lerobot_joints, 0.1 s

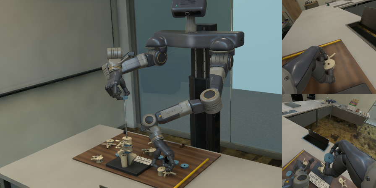R joints 18 84 -60 67 70 -71 40, 634 5 339, -9 42 -90, 98 21 0, 19, tips 17 23 107, 17 68 107, 6 45 62, -10 42 56, -22 42 51. L joints 11 63 -94 55 29 -92 157, 612 176 24, 42 3 -91, 7 -100 0, 25, tips 16 -19 106, 16 -75 107, 6 -43 74, -10 -40 66, -21 -39 60. Torso joints 557. Base. Camera 1765 1023 780, -75 -61 -27, -62 78 -6
{"right_j1.pos": 17.8, "right_j2.pos": 84.4, "right_j3.pos": -60.0, "right_j4.pos": 67.0, "right_j5.pos": 70.1, "right_j6.pos": -71.0, "right_j7.pos": 40.1, "right_grip.pos": 19, "right_thumb_x.pos": 17.4, "right_thumb_y.pos": 23.2, "right_thumb_z.pos": 106.8, "right_index_x.pos": 17.1, "right_index_y.pos": 68.5, "right_index_z.pos": 107.4, "right_middle_x.pos": 6.2, "right_middle_y.pos": 45.0, "right_middle_z.pos": 62.5, "right_ring_x.pos": -10.4, "right_ring_y.pos": 42.0, "right_ring_z.pos": 56.1, "right_little_x.pos": -21.9, "right_little_y.pos": 41.6, "right_little_z.pos": 51.0, "left_j1.pos": 11.4, "left_j2.pos": 62.6, "left_j3.pos": -93.7, "left_j4.pos": 55.3, "left_j5.pos": 28.9, "left_j6.pos": -91.7, "left_j7.pos": 156.5, "left_grip.pos": 26, "left_thumb_x.pos": 15.9, "left_thumb_y.pos": -18.9, "left_thumb_z.pos": 106.4, "left_index_x.pos": 16.3, "left_index_y.pos": -74.6, "left_index_z.pos": 107.2, "left_middle_x.pos": 6.2, "left_middle_y.pos": -43.5, "left_middle_z.pos": 74.1, "left_ring_x.pos": -10.1, "left_ring_y.pos": -40.0, "left_ring_z.pos": 66.4, "left_little_x.pos": -20.9, "left_little_y.pos": -39.2, "left_little_z.pos": 59.5, "t1.pos": 557.2, "forward.pos": 0.0, "left.pos": 0.0, "turn_left.pos": 0.0}

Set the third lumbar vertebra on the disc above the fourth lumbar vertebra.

{"right_j1.pos": 18.2, "right_j2.pos": 82.2, "right_j3.pos": -60.7, "right_j4.pos": 67.9, "right_j5.pos": 68.8, "right_j6.pos": -69.6, "right_j7.pos": 40.0, "right_grip.pos": 4, "right_thumb_x.pos": 17.3, "right_thumb_y.pos": 25.2, "right_thumb_z.pos": 105.6, "right_index_x.pos": 17.5, "right_index_y.pos": 63.4, "right_index_z.pos": 105.4, "right_middle_x.pos": 6.2, "right_middle_y.pos": 44.8, "right_middle_z.pos": 63.1, "right_ring_x.pos": -10.6, "right_ring_y.pos": 42.2, "right_ring_z.pos": 55.7, "right_little_x.pos": -21.3, "right_little_y.pos": 41.0, "right_little_z.pos": 51.3, "left_j1.pos": 11.2, "left_j2.pos": 62.5, "left_j3.pos": -93.6, "left_j4.pos": 55.0, "left_j5.pos": 28.9, "left_j6.pos": -91.6, "left_j7.pos": 156.6, "left_grip.pos": 20, "left_thumb_x.pos": 16.5, "left_thumb_y.pos": -21.9, "left_thumb_z.pos": 106.4, "left_index_x.pos": 17.3, "left_index_y.pos": -69.7, "left_index_z.pos": 107.2, "left_middle_x.pos": 6.2, "left_middle_y.pos": -43.3, "left_middle_z.pos": 74.8, "left_ring_x.pos": -10.3, "left_ring_y.pos": -40.1, "left_ring_z.pos": 66.6, "left_little_x.pos": -20.5, "left_little_y.pos": -39.2, "left_little_z.pos": 59.5, "t1.pos": 557.2, "forward.pos": -0.2, "left.pos": -0.2, "turn_left.pos": 0.0}
